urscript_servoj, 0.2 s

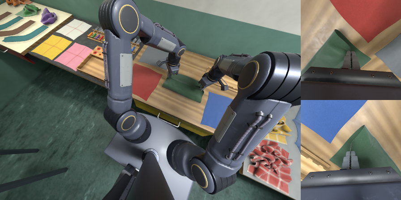R joints -42 48 -38 93 10 51 131, 491 -97 876, 0 0 -100, -82 58 0, 2. L joints -9 37 4 98 -27 53 163, 475 136 878, -1 0 -100, 74 67 -1, 2. Torso joints 474. Base. Head 30 66. Camera 25 30 1464, 35 20 -92, 50 -87 0
servoj([-0.7254, 0.8328, -0.6662, 1.6236, 0.1747, 0.8928, 2.2917]) # right
rq_move(250) # right
servoj([-0.1644, 0.6434, 0.0620, 1.7129, -0.4788, 0.9271, 2.8429]) # left
rq_move(251) # left
set_torso([0.474])
set_base([0.000, 0.000, 0.0000])
set_head([0.5187, 1.1540])

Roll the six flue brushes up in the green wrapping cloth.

servoj([-0.7307, 0.8448, -0.6823, 1.6141, 0.1944, 0.8986, 2.3457]) # right
rq_move(248) # right
servoj([-0.1743, 0.6474, 0.0437, 1.7060, -0.4649, 0.9247, 2.8981]) # left
rq_move(248) # left
set_base([0.000, 0.000, 0.0001])
